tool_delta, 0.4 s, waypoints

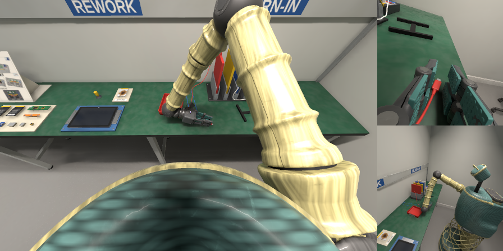R 113 580 448, 95 29 -12, -12 0 -99, 21. Base. Camera 609, 0 81 58, 100 0 0

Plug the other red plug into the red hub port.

R501500500500500500486 B500500500
